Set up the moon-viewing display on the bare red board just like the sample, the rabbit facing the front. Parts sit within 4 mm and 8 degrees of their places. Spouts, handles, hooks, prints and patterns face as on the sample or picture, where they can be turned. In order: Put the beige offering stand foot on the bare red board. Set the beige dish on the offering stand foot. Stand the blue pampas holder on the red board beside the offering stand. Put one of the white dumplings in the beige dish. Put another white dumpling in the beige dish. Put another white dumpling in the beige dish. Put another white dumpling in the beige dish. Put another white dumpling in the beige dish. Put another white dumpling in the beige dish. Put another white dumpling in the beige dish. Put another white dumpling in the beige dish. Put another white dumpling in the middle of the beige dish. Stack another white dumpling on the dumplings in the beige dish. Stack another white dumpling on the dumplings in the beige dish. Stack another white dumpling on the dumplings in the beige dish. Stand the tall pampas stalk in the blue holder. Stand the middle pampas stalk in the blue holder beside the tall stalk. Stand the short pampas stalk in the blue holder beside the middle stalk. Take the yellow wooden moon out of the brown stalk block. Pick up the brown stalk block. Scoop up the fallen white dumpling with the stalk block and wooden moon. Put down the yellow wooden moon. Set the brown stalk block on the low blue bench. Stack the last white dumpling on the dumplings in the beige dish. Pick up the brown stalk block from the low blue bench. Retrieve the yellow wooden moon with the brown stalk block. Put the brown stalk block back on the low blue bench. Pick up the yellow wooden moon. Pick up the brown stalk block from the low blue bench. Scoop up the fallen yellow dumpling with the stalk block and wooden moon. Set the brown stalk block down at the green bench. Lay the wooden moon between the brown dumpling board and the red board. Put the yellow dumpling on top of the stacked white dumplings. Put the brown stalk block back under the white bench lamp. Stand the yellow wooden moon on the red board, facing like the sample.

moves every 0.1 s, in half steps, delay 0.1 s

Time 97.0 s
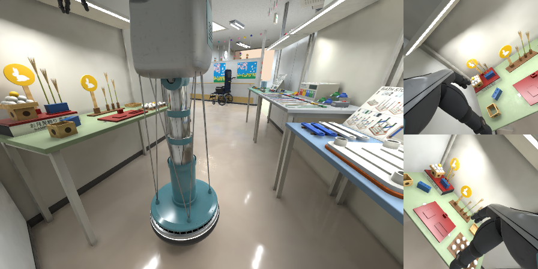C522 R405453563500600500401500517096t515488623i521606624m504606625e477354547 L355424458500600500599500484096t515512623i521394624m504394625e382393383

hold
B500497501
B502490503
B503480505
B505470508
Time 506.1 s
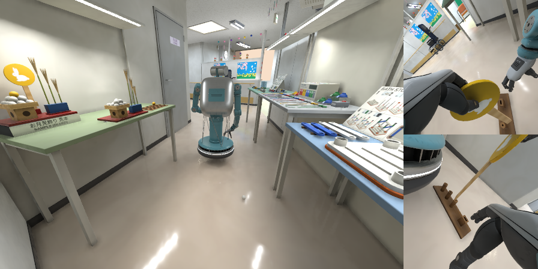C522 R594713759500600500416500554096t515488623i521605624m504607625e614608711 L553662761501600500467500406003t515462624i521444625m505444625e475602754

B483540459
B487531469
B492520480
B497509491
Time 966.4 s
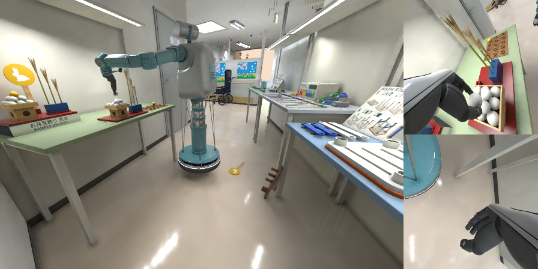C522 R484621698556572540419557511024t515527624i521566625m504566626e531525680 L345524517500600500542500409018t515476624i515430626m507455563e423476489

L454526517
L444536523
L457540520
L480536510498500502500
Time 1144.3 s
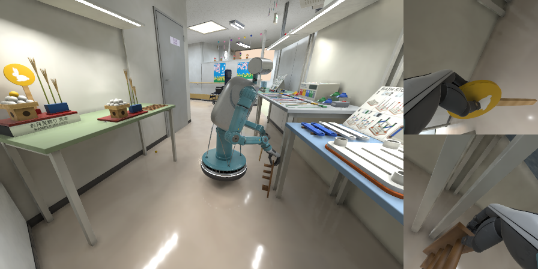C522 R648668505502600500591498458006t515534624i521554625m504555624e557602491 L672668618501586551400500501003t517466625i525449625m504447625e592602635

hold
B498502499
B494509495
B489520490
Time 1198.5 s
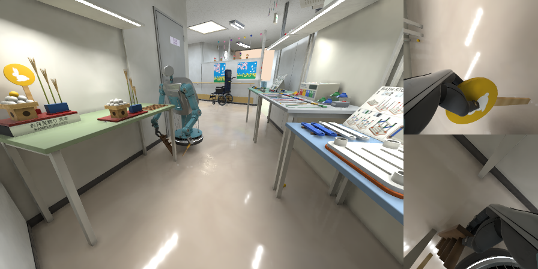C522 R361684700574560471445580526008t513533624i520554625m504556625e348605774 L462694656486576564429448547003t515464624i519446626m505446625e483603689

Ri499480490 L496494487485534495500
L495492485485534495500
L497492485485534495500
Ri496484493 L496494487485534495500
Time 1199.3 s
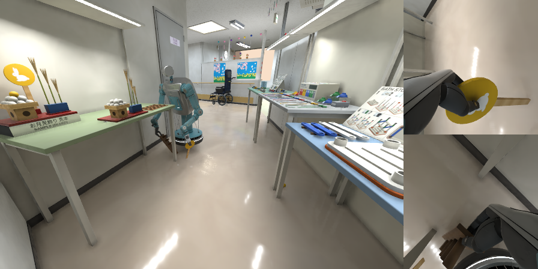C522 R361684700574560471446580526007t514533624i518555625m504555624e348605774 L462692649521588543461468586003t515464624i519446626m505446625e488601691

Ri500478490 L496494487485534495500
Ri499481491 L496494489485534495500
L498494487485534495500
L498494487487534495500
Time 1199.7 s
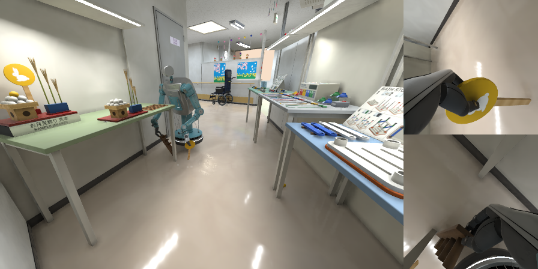C522 R361684700574560471446580526007t514533624i522554625m503555625e348605774 L462690646533591525483479596003t515464624i519446626m505446625e492600692

L498494487485534495500
L500496490484534497500e522488492
L498496489484534497500
L498494487485534495500
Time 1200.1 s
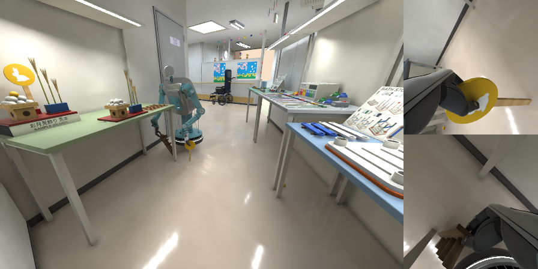C522 R361684700574560471446580526007t514533624i521554625m503555625e348605774 L462689642540591506507490599003t515464624i519446626m505446625e496598691

L500494490487534495500
L502496490487530495500
L499498494491522496500
L499498496494514499500
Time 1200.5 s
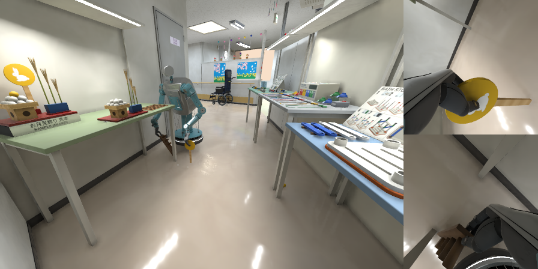C522 R361684700574560471446580526007t514533624i521554625m503555625e348605774 L462688639543589487530500595003t515464624i519446626m505446625e499596690

hold
L500500498498502500500
hold
L500500500
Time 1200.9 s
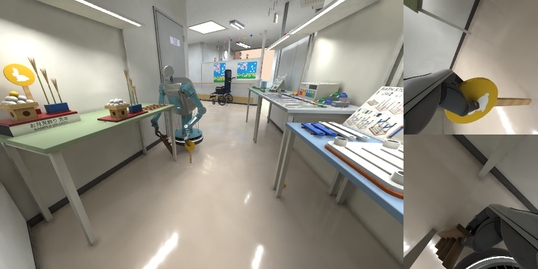C522 R361684700574560471446580526007t514533624i521554625m503555625e348605774 L462688639543589483534501594003t515464624i519446626m505446625e500595689

B499500501
B491500508
R500498500498500498500 B477501521
B461501535
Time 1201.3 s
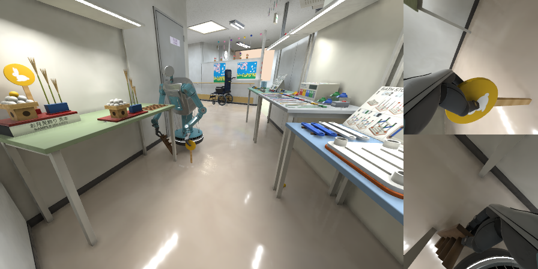C522 R363684701575560472445580526008t514533624i521554625m503555625e349605774 L466688641543589484533501595003t515464624i519446626m505446625e501595691

Rt503532486 B451500544
B446500548
B448500547
B455500541
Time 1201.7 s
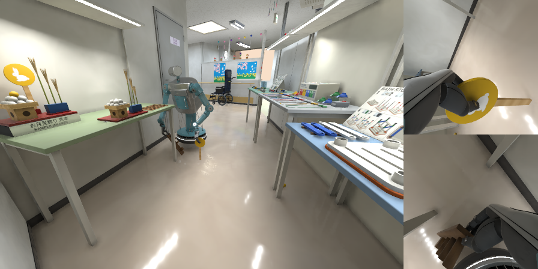C522 R387684707578560482442580518007t514533624i521554625m503556625e361605778 L496688662545589490520501598003t515464624i519446626m505446625e523595714

B468500530
B483500516
hold
hold
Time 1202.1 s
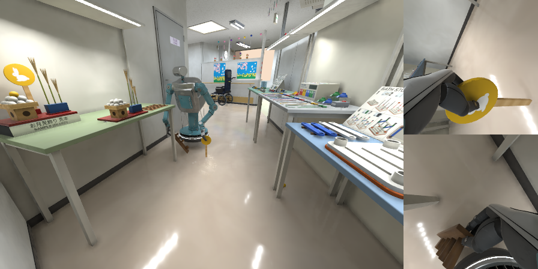C522 R399684712579560488441580513007t514533624i521554625m503556625e370605782 L511688676545589493512502599003t515464624i519446626m505446625e537595733

hold
Ri498480490
hold
hold
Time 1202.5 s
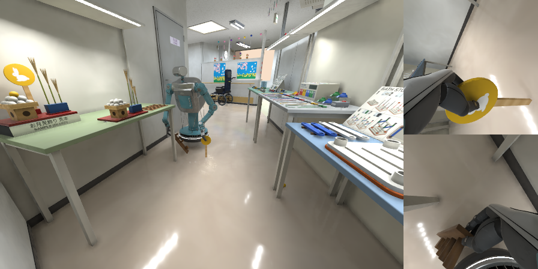C522 R398684712579560488441580513007t514532624i522554625m503556625e370605781 L511688675545589493512501599003t515464624i519446626m505446625e536595733

R498498500498498500500i496483492 Lt501477491i501520492m499508496
R496496499498496502500
R494492499497492504500i494485493
R492490498495490505500i492489495m501490496 Li502520491m501507497
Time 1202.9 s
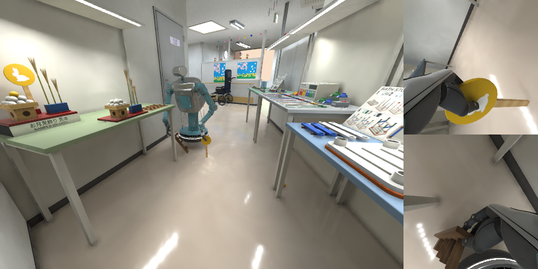C522 R398684712578561489440579511007t513532624i528551624m503557625e369605781 L511688675545589493512501599003t513464624i517446626m503447625e536595733

R488488498494486509500t506532485i494486493m501489495
R486486499494484511500t508531486i498480490
R484484497494484511500i496481491 Li498512495m501509495
R486486497494484511500 Li497510496
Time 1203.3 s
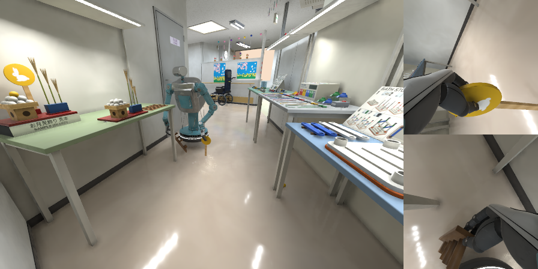C522 R395681712574567494433574501007t512533624i523553625m504557625e367604782 L511688675545589493512501599003t512465624i523450625m504445626e536595733

R489488496492484511500 Lt505476490m500510494
R486486497492484511500 Li497512494
R486486497494484511500
R486486497494484511500 Li498515494
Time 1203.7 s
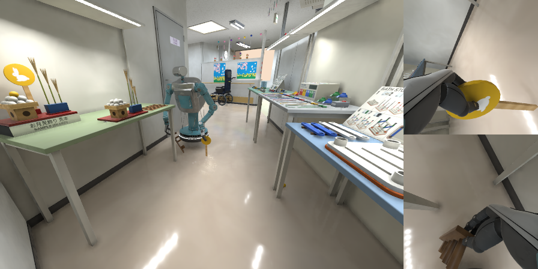C522 R392679711568574499427567489007t512533624i523553625m504557625e365603783 L511688675545589493512501599003t513464624i521447626m504445625e536595733

R486486497494484511500
R486486497494484511500t508531486 Lt504477491i499517493m501509496
R488486498494484511500
R488486498494484511500 Lt505477491i496514494
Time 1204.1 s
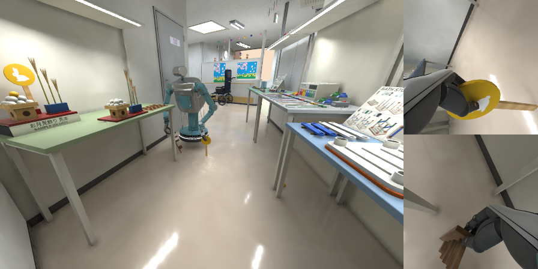C522 R389677711560580503423559477007t512533624i523553625m504557625e362602784 L511688675545589493512501599003t514465624i526449626m504445626e536595733

R488488500494484511500 Li493508496
R486488497494484511500t508532486i496481490
R486486497494484511500 Lt506476491i496514494m501510495
R488486498494484511500 Li498518493m501509495
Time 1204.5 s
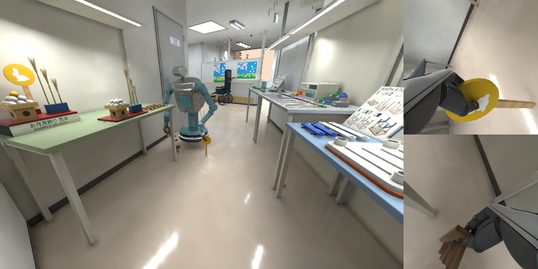C522 R386674710552585505421551465007t513533624i522554625m503556625e360601784 L511688675545589493512501599003t514464624i521445626m503445626e536595733

R488486500494484511500
R488486498492484511500
R486486499494484511500t509531485i498479489m501491496e481490502 Li495514494
R488486500493484513500e481490502
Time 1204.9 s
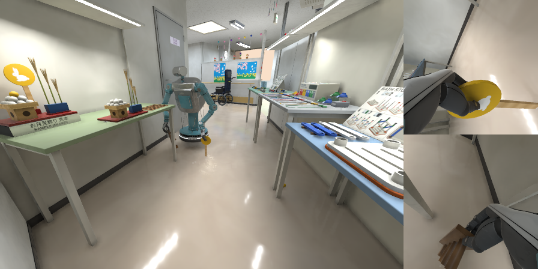C522 R383672710544590506422541453007t513533624i521554625m503556625e358600786 L511688675545589493512501599003t515465625i526449626m504445626e536595733

R486486497493484513500
R488488498494484511500
R488488498494484511500 Lt505476490i496515493
R488486500494484511500
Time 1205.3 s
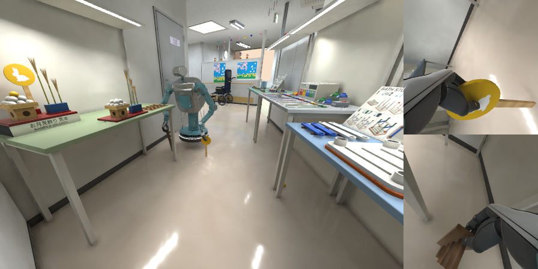C522 R380670710534594507425532442007t514533624i523554625m504556625e354598786 L511688675545589493512501599003t515465624i524447626m504446625e536595733

R486486499493484513500
R486486499493484513500
R488488500493484513500 Li497517493
R488488498494484511500
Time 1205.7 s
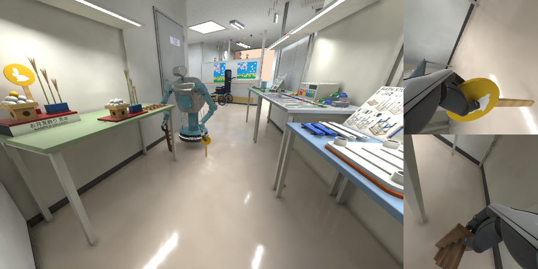C522 R377667710524597505430521432007t514534623i523554625m504556625e352597788 L511688675545589493512501599003t516464624i523446626m504446625e536595733

R488486498494484511500
R488486500493484513500
R488488500493484513500
R488488500493484513500
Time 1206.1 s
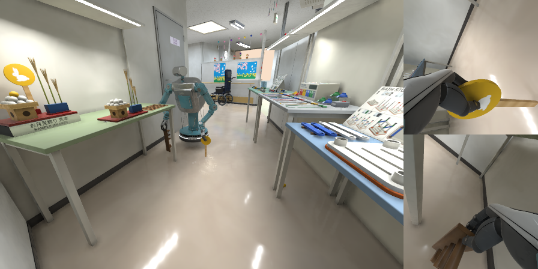C522 R374665709515599503437512423006t514534623i523555625m504556625e349595789 L511688675545589493512501599003t517465624i527448626m504446625e536595733

R488488500494484511500
R492490500494486509500t508529487i497477489m501490495
R492492500496492507500
R496494501497496504500 Li493516492m501510495
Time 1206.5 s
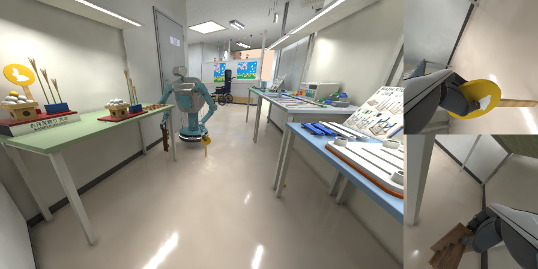C522 R372663709507600499445503417006t514534623i521555626m504556625e347593791 L511688675545589493512501599003t516465624i527448626m504446625e536595733

hold
hold
Lm500507496
Lm500505497
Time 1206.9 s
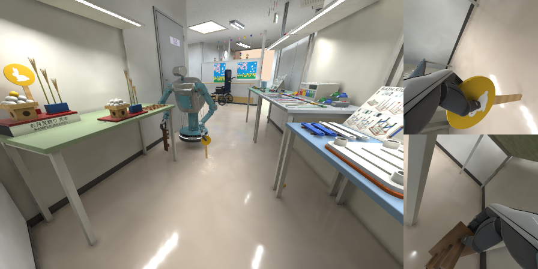C522 R371663709506600499446502416006t516534623i520556626m504555625e346593792 L511688675545589493512501599002t518465624i517446626m505449624e536595733

hold
Lt501476490i503519492m500504498
R498498500t505529487i499476487m501493496
Lt500476490
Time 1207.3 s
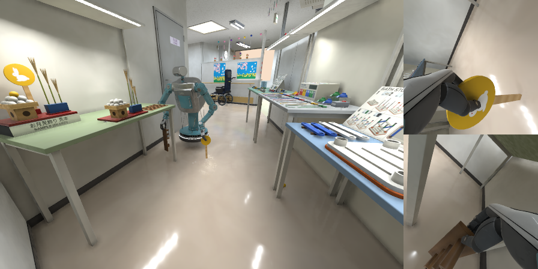C522 R371663709506600499446502416006t516534623i520556626m504554625e346593792 L511688675545589493512501599002t518465624i519446626m504449624e536595733

hold
hold
Re505504503 Lt499476491m501506497
Re527516518
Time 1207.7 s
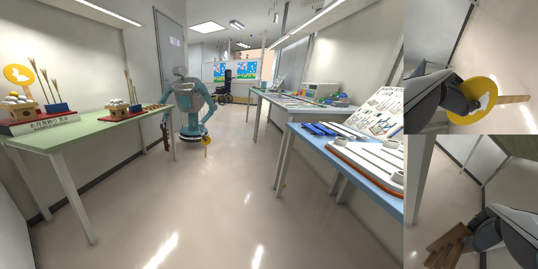C522 R371663709506600499445502416006t516534623i522555625m505555625e346592792 L511688675545589493512501599002t518465624i521446626m503448624e536595733

Re549524530
Re561526533
R500498500e565526529
Re570526526 Lt499476490i499518493
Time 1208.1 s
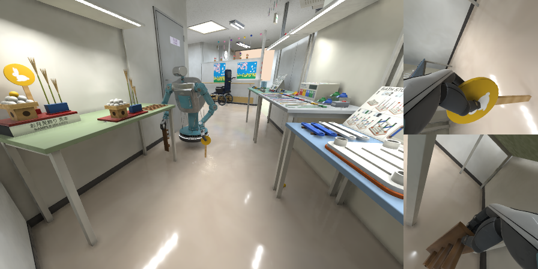C522 R371662709506600499446502416006t516534623i522555625m505555625e355597797 L511688675545589493512501599003t517465625i521447626m504448625e536595733

Rt504529487i497476488m500491496e573522523
Re576520517
Re569516512 Lt499476490i502519491
R500500500
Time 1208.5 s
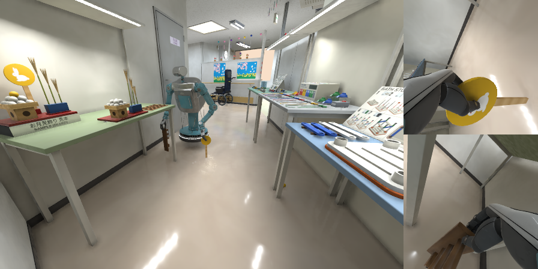C522 R371663709506600499446502416006t515534623i522555625m505556625e370601802 L511688675545589493512501599002t516465624i517446626m504448625e536595733

hold
Li499516493
hold
hold
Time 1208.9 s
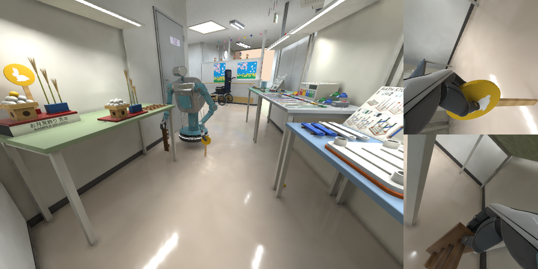C522 R371663709506600499446502416006t515534623i522555625m505556625e375602802 L511688675545589493512501599003t514465624i520448626m504446625e536595733

L490492500500502500500
L480484500500506500500
L465474499502510498500
L456468497502512498500
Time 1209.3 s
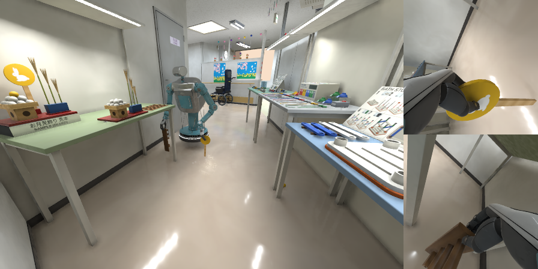C522 R371663709506600499446502416006t515534623i522555625m505556625e375602802 L508686675545589492515501599003t514465624i519447626m504446625e537595733

L452464496502514498500
L451464498502514498500
L451462498500514498500
L451464498500512498500
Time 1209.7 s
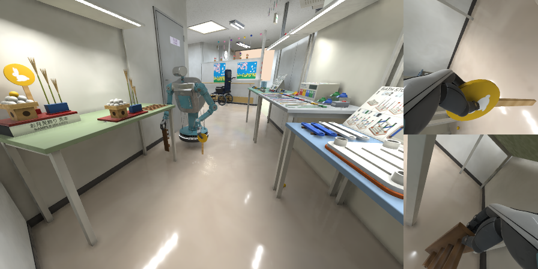C522 R371663709506600499445502416006t515534623i522555625m505556625e375602802 L498679674546588489525499597003t514465624i519447626m504446625e537595733

L462472498502510498500
L472480498502508498500
L486490499
hold
